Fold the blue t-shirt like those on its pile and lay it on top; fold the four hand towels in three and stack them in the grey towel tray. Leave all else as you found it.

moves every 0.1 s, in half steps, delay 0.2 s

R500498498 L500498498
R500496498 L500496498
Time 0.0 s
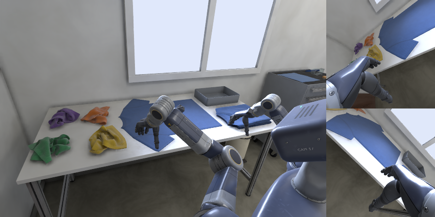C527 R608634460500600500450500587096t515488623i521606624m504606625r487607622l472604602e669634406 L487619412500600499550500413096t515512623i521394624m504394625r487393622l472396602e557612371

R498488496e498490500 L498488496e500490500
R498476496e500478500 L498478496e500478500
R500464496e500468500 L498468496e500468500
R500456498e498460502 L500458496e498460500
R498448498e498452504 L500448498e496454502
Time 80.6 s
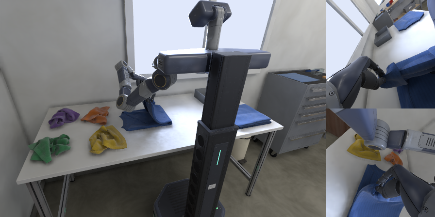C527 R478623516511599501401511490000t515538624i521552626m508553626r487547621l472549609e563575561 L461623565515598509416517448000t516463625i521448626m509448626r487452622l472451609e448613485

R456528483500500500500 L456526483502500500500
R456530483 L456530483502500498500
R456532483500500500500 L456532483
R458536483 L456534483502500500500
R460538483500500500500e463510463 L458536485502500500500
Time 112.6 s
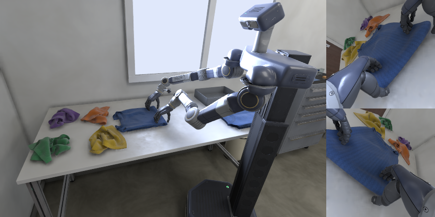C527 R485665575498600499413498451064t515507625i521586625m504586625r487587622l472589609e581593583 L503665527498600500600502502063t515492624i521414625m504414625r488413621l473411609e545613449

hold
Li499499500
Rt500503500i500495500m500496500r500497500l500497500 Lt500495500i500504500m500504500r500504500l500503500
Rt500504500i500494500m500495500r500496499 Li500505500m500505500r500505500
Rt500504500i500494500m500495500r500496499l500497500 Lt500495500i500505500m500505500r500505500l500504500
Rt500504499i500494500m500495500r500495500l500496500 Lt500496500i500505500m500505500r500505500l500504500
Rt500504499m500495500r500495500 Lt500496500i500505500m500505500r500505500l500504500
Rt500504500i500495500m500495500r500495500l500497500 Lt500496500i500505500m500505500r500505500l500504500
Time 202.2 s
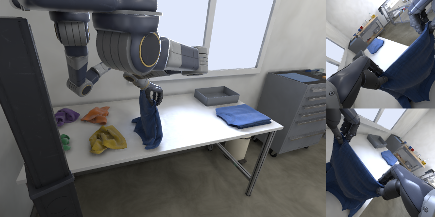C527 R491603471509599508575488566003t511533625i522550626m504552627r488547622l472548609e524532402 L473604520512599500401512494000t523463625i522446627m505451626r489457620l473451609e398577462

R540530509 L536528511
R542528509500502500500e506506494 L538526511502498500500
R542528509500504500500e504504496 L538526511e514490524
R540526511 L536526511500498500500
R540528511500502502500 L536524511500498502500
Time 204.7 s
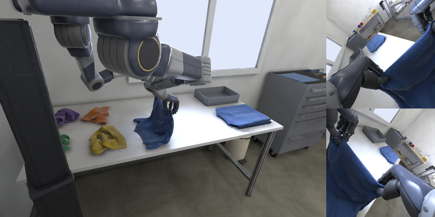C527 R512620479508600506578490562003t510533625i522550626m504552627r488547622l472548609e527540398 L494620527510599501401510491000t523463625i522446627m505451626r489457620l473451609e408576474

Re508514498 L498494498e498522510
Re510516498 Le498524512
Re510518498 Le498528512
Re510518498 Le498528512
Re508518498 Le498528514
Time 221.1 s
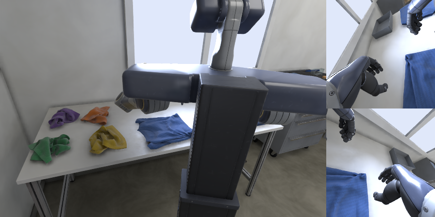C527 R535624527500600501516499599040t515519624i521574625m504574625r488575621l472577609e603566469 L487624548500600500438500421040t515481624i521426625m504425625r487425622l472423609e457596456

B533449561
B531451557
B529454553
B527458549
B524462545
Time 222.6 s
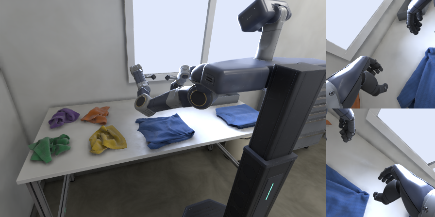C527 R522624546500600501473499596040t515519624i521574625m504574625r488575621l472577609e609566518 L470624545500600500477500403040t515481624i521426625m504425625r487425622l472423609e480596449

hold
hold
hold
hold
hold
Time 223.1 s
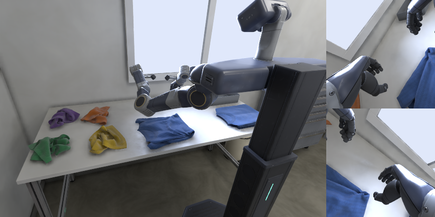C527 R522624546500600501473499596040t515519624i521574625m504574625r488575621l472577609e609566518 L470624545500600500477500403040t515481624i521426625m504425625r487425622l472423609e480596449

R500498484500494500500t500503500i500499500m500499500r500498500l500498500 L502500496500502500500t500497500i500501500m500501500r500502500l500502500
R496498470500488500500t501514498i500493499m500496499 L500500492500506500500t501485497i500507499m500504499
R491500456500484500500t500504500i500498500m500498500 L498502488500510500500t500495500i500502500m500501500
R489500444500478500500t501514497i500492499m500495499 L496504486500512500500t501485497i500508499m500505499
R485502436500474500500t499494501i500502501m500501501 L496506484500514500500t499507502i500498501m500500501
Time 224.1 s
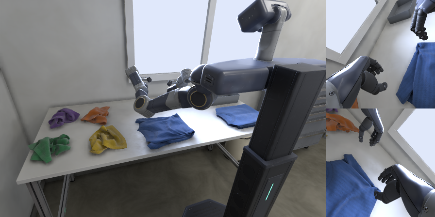C527 R516625522500600500443500582035t515522624i521572626m504572626r488573621l472575609e608567518 L468627539500600500460500408035t515478625i521428626m504428626r487427622l472425609e479598447

R481506438500472502500 L500512480500514500500
R481508440500472502500e484506492 L500510480500514500500
R481510440500472500500e486504492 L500512478500514500500
R481510440498472500500e482508490 L500514478500514500500
R479510444498472500500e482510490 L500516478500516500500
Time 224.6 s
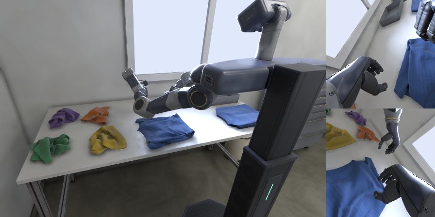C527 R510628506500600501423499564035t515522624i521572626m504573626r488573621l472575609e605568516 L467630534500600500448500415036t515479624i521428626m504428626r487427622l472425609e479598445

R479510446500472500500e478506488 L500512478500516500500
R479510446500472500500 L502512478500516500500
R479512446500472502500 L502512478500516500500
R479516448500472502500 L502516476500516500500
R477518450500474502500 L502518476500516500500
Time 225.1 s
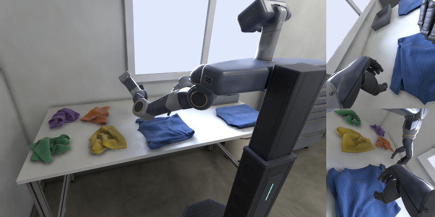C527 R503631491500600500409500541035t515522624i521572626m504573626r488573621l472575609e599571513 L466635528500600501435501424036t515479624i521428626m504428626r487427622l472425609e479600443

R477520452500474502500 L504518474500518500500
R477524450500472502500 L504520474500518500500
R475526452500472502500e478516480 L504520474500516500500
R475530452500472502500e474516476 L504520474500516500500
R475532454500472502500 L506522472500518498500
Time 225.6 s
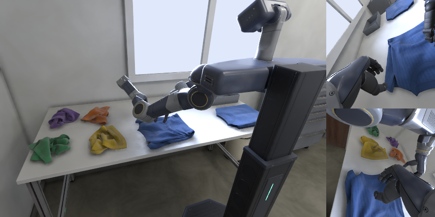C527 R496638477499600500401499515035t515522624i521572626m504573626r488573621l472575609e593576508 L466641521501600501424501435036t515479624i521428626m504428626r487427622l472425609e479602441

R477532456500472502500 L506524472500518498500
R477530460500474502500 L506522474500516500500
R479528464500476502500 L506518476500514500500
R484522472500482502500 L506516480500512500500
R490516480500488500500 L506512484500508500500
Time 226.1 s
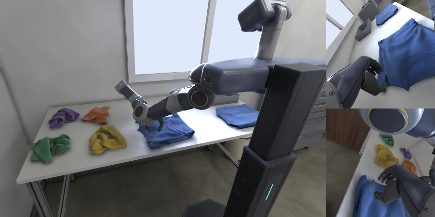C527 R489647466498600500401498489035t515522624i521572626m504573626r488573621l472575609e587582501 L467647514502600501415502448036t515479624i521428626m504428626r487427622l472425609e480604438

R496508488500492500500 L504504490
hold
hold
L502498500
hold
hold
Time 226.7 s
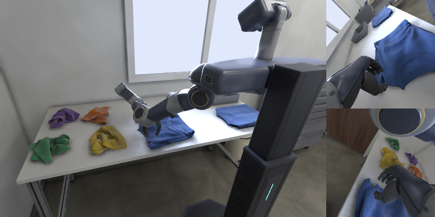C527 R487649463498600500401498483035t515522624i521572626m504573626r488573621l472575609e585584499 L467649512502600501413502451036t515479624i521428626m504428626r487427622l472425609e480605438

R502506500 L504506498
R502514502 L504516500
R504524502500498500500 L504526502
R504530504e500514494 L502532502
R502536506500496502500e500518492 L504536500500502500500
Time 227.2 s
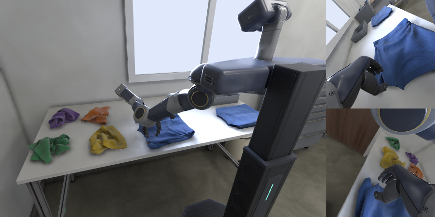C527 R487652464498600500402498482035t515522624i521572626m504573626r488573621l472575609e585586498 L467652513502600501413502451036t515479624i521428626m504428626r487427622l472425609e481606438

R502540506e500522490 L504538500
R504538504500498500500 L502538502
R504534504500496500500 L502534502
R502526504 L504526502
R504520502 L504518500
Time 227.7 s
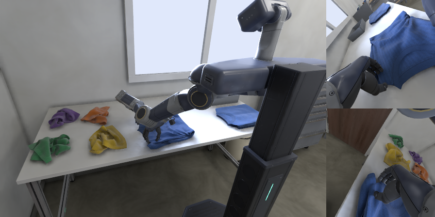C527 R487663466498600500402498479035t515522624i521572626m504573626r488573621l472575609e585591496 L467663514502600501412502452036t515479624i521428626m504428626r487427622l472425609e483607441

R504508500 L502508498
L502502498
Li500499500
Rt500499500
hold
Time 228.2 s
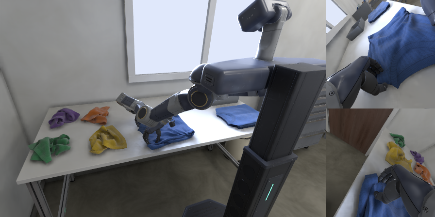C527 R487665466498600500402498479035t515522624i521572626m504573626r488573621l472575609e585593495 L467666514502600501412502452036t515478624i521428626m504428625r487427622l472425609e484608441

Lm500500499
hold
Rt500498501
R504502500t500504501i500494500m500494500r500495500l500496500 Lt500495500i500505499m500504500r500505500l500505500
R508502500t500504500 L506498500i500506500m500504501
R510502500t500506500i500494500m500494500r500495500l500495500 L508498502m500504501r500505500l500505500
R510502502t500506500i500493500m500494500r500495500l500495500 L510500502t500496500i500504500m500504500r500506500l500505500
R510502502t500505500i500494500m500494500r500495500l500495500 L510500500i500506500m500505500l500505500
R510502502t500505500i500493500m500494500r500495500l500494500 L508500500t500496500i500505500m500505500r500506500l501505500
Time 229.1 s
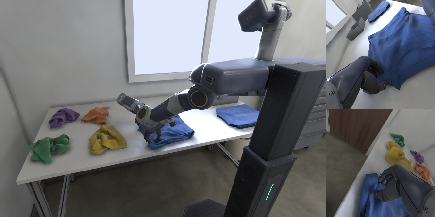C527 R488665466498600500402498479023t515527625i521564626m504565626r488566621l472569610e586593496 L468666514502600501412502452025t515473624i521434625m504433625r487434622l472432609e484608441

R508502500t500505500i500493500m500494500r500495500l501494500 L506498500t500496500i500505500m500504500r500506500l501505500
R506502500t499505499i500493499m500494499r500495500l501494500 L506498500t500496500i500506500m500505500r500506500l500505500
Rt499506499i500493499m500493499r500495500l500494500 Lt500496500i500506500m500505500r500506500l500505500
Rt500506500i500494500m500494500r500495500l500494500 Lt500496500i500506500m500505500r500506500l500505500
Ri500495500m500495500r500495500l500494500 Lt500496500i500507500m500505500r500506500l500505500
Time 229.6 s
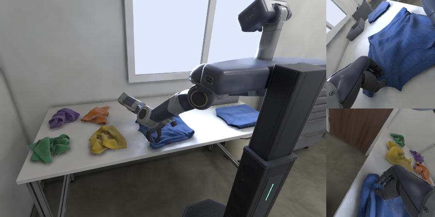C527 R489665467498600500402498479006t515534624i521554625m504556625r488558622l473560610e587593497 L470666515502600501412502452011t515468624i521442626m504441625r487443622l472440609e484609441

R504502498t500505500i500495499m500494500r500495500l500494500 Lt500495500i500507499m500505500r500506500l500505500
Rt500507500m500493499r500495500l500494500 Lt500495500i500509498m500505500r500506499l500505500
Rr500495500l500495499 L502500498t500494500m500505500l500505500
Rt502519493i499490496m501493496r500495500 Lt500494500m500506500r500502500l500505500
Rt505535483i497481491m502488493 Lt500493499m500506499
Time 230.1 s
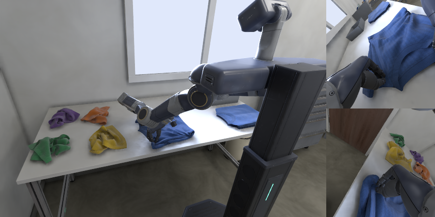C527 R489665467498600500402498479000t514536626i521550626m503551627r488550622l472550609e587593497 L470666515502600501412502452000t515462625i521451625m504448626r487452621l472448609e484609441

Rt507547471i496474485m502484491 Lt500492499
Ri496474486 Li500501499m500501499
Rt507544473 Lt502482493i499509496m500504498
Lt505467483i498518491m501509495
Ri496474486 Lt507457472i496526487m501513493
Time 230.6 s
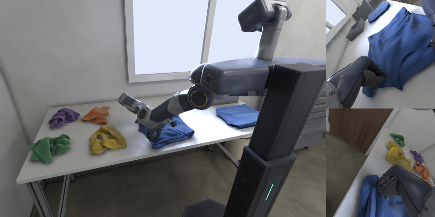C527 R489665467498600500402498479000t514540625i521549625m504551627r488547622l472549609e587593497 L469666514502600501412502452000t514458625i522450625m504452625r487453622l472451609e484609441

Lt507460474
hold
Rt507544473
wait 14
R506492500 L504488500e494492496
R508482500 L506478500
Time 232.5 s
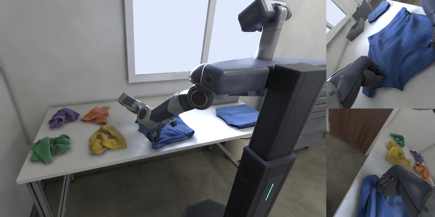C527 R489665467498600500402498479000t514540625i522549625m504550627r488547622l472549609e587593497 L470666514502600501412502452000t514453623i522451625m505452625r487453622l472451609e484609441

R510470500 L510466502
R512460502e506478518 L514458504
R514454504e508474520 L516452504
R516454504e510476520 L518452506
R518454504e512478520 L522452506
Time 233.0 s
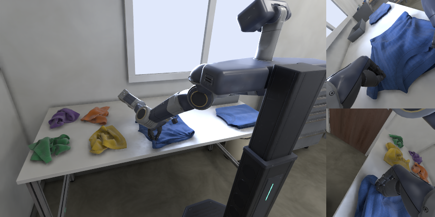C527 R491658467498600500402498479000t514540625i522549625m504550627r488547622l472549609e589588501 L471658515502600501412502452000t514453623i522451625m505452625r487453622l472451609e482607439

R518454506e514480520 L524452508t501504501i499498500m499497500r500496500l500496500
R522454506e516476522 L526454508t500505501i500497501
R524456508 L528456508t500503500i499500500
R524460508 L528458508t500492497i500506498m499501500
R524462506 L528462508t500495498i500504498m499500500
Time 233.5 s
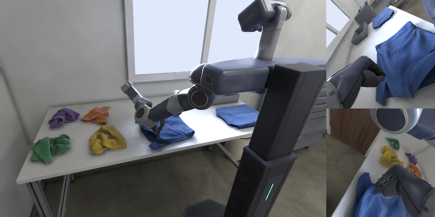C527 R496646469498600500402498479000t514540625i522549625m504550627r488547622l472549609e594582507 L477646518502600501412502452000t514456624i522447626m504450625r487449622l472448609e482606439

R520470504 L524470508t500499499i500502499m500499500
R516478504 L518480506m500499500
L510488502t500499499
R504496500
hold
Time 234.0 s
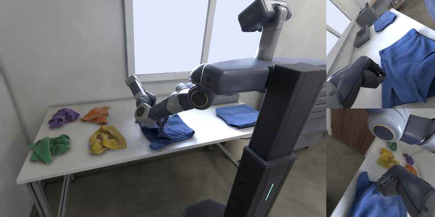C527 R501638471498600500402498479000t514540625i522549625m504550627r488547622l472549609e598579511 L483638520502600501412502452000t514456623i523448626m503450625r487449622l472447609e482605441

hold
hold
hold
L502500500m501500500
hold
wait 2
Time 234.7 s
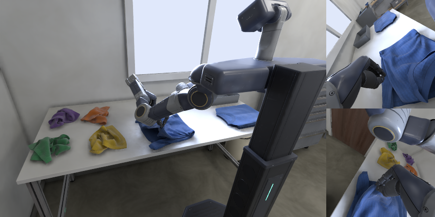C527 R501638471498600500402498479000t514540625i522549625m504550627r488547622l472549609e598579511 L482638520502600501412502452000t514456623i523448626m504450625r487449622l472447609e482605441

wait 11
L494498490502498498500l500499500
L484500478506498494500t500505501i500497501m500494501r500494500l499494501
L475502466508496490500t500517501i502486501m499484501r500488500l499487501
L471506460508494486500t500524501i500479500m499480501r500478500l500483500
L467510459510494484500t500520500i500481500m500486499r500483500l501483499
L467514459510494484500t500511500i498489499m501490499r500489500
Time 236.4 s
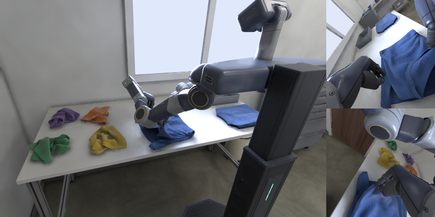C527 R501638471498600500402498479000t514540625i522549625m504550627r488547622l472549609e598579511 L478638515508600505414509450012t514466624i524440627m503439626r487440622l471438610e481608435

L471516462510494484500l501494499
L477518468510494484500
L484520472510494484500t501500500i499501499
L490522478510494484500
L494528484510496486500e504506488
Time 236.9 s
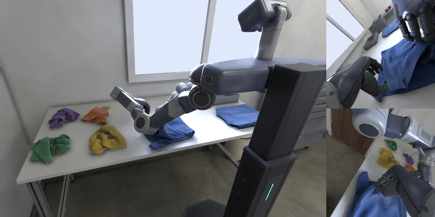C527 R501638471498600500402498479000t514540625i522549625m504550627r488547622l472549609e598579511 L470643506523596516420528447042t514482624i522425626m504425625r487425622l473423609e483613428

L498532488508496490500
L500538490506496492500
L502542490506496492500
L502544492506496492500
L502544494506496492500
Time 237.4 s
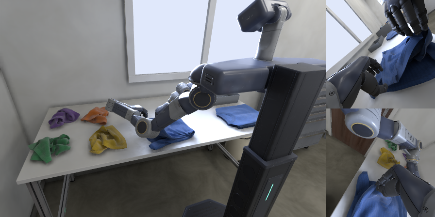C527 R501638471498600500402498479000t514540625i522549625m504550627r488547622l472549609e598579511 L469652503533591524427541446041t515481624i521426625m504425625r487425622l473423609e485616426

L502536496506498494500
L502526498504498496500
L502512498
hold
hold
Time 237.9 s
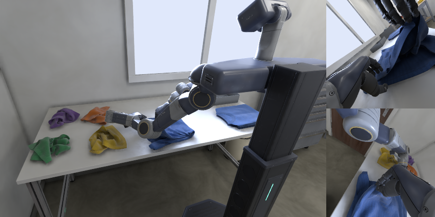C527 R501638471498600500402498479000t514540625i522549625m504550627r488547622l472549609e598579511 L469662502538588530431548446041t515481624i521426625m504425625r487425622l473423609e486617428

hold
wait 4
L506498502
L510500504
L512500506
L514500508
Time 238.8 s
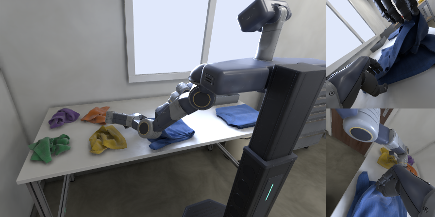C527 R501638471498600500402498479000t514540625i522549625m504550627r488547622l472549609e598579511 L470662502538588530431548446041t515481624i521426625m504425625r487425622l473423609e487617428

L518500510500502500500
L520502512
L518502512
L516500508
L512498506
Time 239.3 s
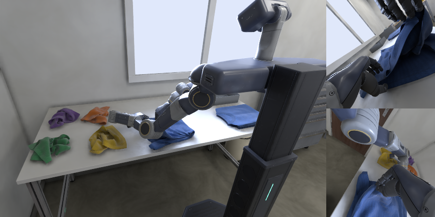C527 R501638471498600500402498479000t514540625i522549625m504550627r488547622l472549609e598579511 L474663505538588529430548447041t515481624i521426625m504425625r487425622l473423609e488618429

L510498504
hold
L504500500
hold
hold
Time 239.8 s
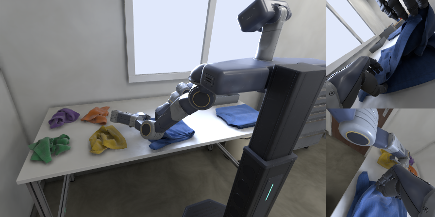C527 R501638471498600500402498479000t514540625i522549625m504550627r488547622l472549609e598579511 L475664507538588529430548447041t515481624i521426625m504425625r487425622l473423609e489619429

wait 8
Lm500501500r500502500l500503500
Lt500496500i500504500m500505500r500506500l500506500
Ll500506500
Li500504500m500505500r500506500l500506500
Lt500497500i500504500m500505500r500506500l500505500
Lm500505500r500506500l500505500
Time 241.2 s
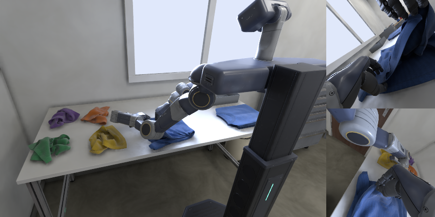C527 R501638471498600500402498479000t514540625i522549625m504550627r488547622l472549609e598579511 L475664507538588529430548447033t515478624i521430625m504430625r487431622l472430609e489619429

Lt500497500i500504500m500505500r500506500l500505500
Lt500497500i500504500m500505500r500506500l500505500
Lt500497500m500505500r500506500l500504500
Lt500497500i500504500m500505500r500506500l500504500
Lt500496500i500504500m500505500r500506499l500504500
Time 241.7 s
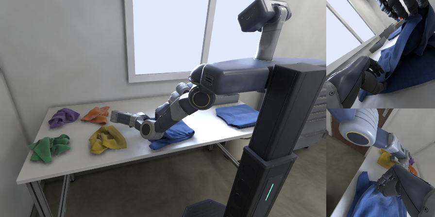C527 R501638471498600500402498479000t514540625i522549625m504550627r488547622l472549609e598579511 L475664507538588529430548447022t515474624i521436625m504439625r487441622l472438609e489619429

Li500504500m500505500r500506499l500504500
Lt500496500i500504500m500505500r500506500l500504500
Lt500496500i500504500m500505500r500505500l500505500
Lt500496500i500504500m500505500r500504500l500505500
Lt500496500i500504500m500505500l501505500
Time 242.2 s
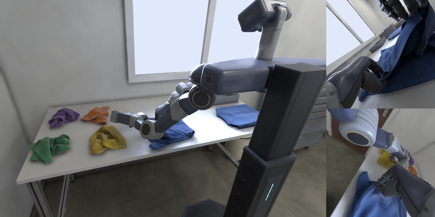C527 R501638471498600500402498479000t514540625i522549625m504550627r488547622l472549609e598579511 L475664507538588529430548447009t515468624i521442625m504447625r487450622l472445609e489619429

Lt500496500i500504500m500505500l501505500
Lt500496500i500505500
Lt500495500i500505500
Lt500494500i500506499m500502499
Lt500493500i500506498
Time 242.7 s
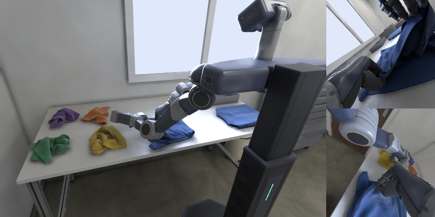C527 R501638471498600500402498479000t514540625i522549625m504550627r488547622l472549609e598579511 L475664507538588529430548447000t515465625i521447626m504451626r487453622l473451609e489619429

Lt500495499i500504499
Lt502477491i498513495m501508496
Lt504462481i497522490m501512494
Lt507455473i497527486m501514492
Lm500514491
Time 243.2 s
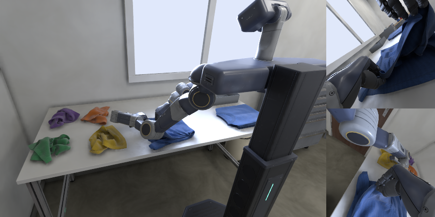C527 R501638471498600500402498479000t514540625i522549625m504550627r488547622l472549609e598579511 L475664507538588529430548447000t515464625i521450626m505451626r487453622l473451609e489619429

hold
Lt506455473
Lt506455473
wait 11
L504486500498502502500
R502496498 L506474504498502504500
R504494500 L508462508498504506500
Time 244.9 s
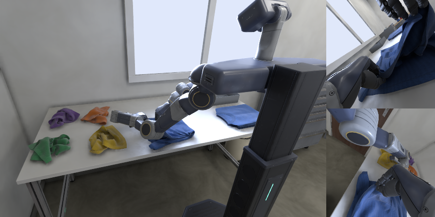C527 R501638471498600500402498479000t514540625i522549625m504550627r488547622l472549609e598579511 L475663507538588529430548447000t515463625i521450626m504451626r487453622l473451609e489619429

R504490500500500498500 L510452510496506506500
R506488500 L512446512494506508500e486484504
R506486500 L516444514494506508500e484484504
R506484502 L518444514494506508500e486484510
R506484502500498498500 L520444516494506508500e488482514
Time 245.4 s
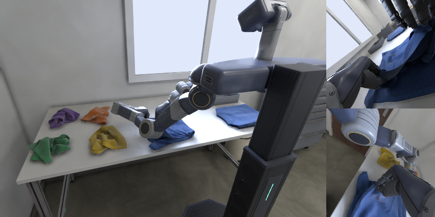C527 R501636471499600500402499479000t514540625i522549625m504550627r488547622l472549609e598578511 L477652510534591524425541448000t515462625i521449626m504451626r487453622l473451609e487617429

R508482502 L520448518496506508500
R510480504 L522450518496506508500
R512476506 L524450518494504508500
R516474508e512484510 L526450520494502508500
R520470510e516482512 L530450520496502508500
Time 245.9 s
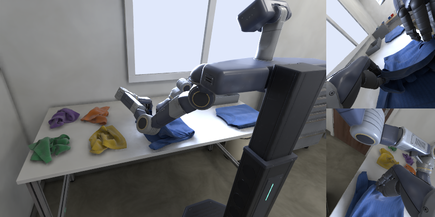C527 R503632473500600500402500478000t514540625i522549625m504550627r488547622l472549609e599575513 L482638514528595517419532450000t515462625i521449626m504451626r487453622l473451609e484612433

R524466512e520480514 L532450521496502508500
R526462514 L534452523496502508500
R530462516 L536454523496502508500
R532462517 L538456521496502508500
R534464515 L538458521494504508500
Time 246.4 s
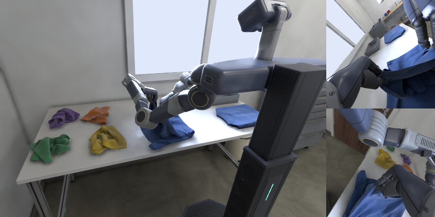C527 R508623476500600500402500478000t514540625i522549625m504550627r488547622l472549609e605570517 L489625520520597512416524451000t515462625i521449626m504451626r487453622l473451609e482607439

R534466515 L540462521494504508500
R534468513 L542464519496502508500
R534470513 L542466517496500508500e498476524
R536472513e534484511 L542468517498500506500e500476524
R540474515e536484511 L544470517498500506500e504478528
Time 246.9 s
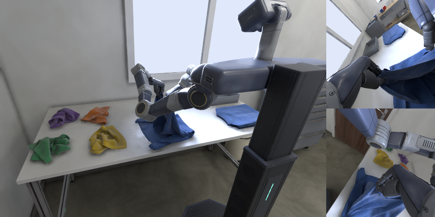C527 R517614481500600500402500478000t514540625i522549625m504550627r488547622l472549609e614566520 L500615527513599507414515452000t515462625i521449626m504451626r487453622l473451609e482600447

R542476515 L546470517498500506500
R544476515 L548472519498500504500
R546476517 L550472519498500504500
R548476517 L552474517496500506500
R550478517e548490505 L552474517496500506500
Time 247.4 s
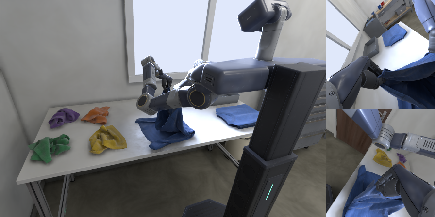C527 R528607486500600500402500478000t514540625i522549625m504550627r488547622l472549609e626564523 L511607532508600504413509452000t515462625i521449626m504451626r487453622l473451609e484595455

R552478517 L554476519498500506500
R552480517 L554478519498500506500
R552482517 L552482517498500504500
R548484517 L548484515498500504500e516476528
R538486511 L540488511498500504500
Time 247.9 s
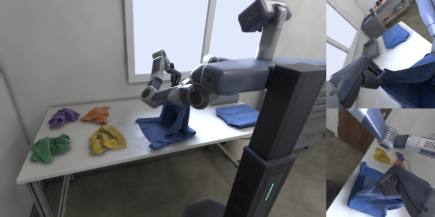C527 R541601491500600500402500478000t514540625i522549625m504550627r488547622l472549609e640563524 L525601538502600501413502452000t515462625i521449626m504451626r487453622l473451609e488590464

R530492508 L528490508
R516496502 L516496502
R504498500
L500498498500500500500
hold
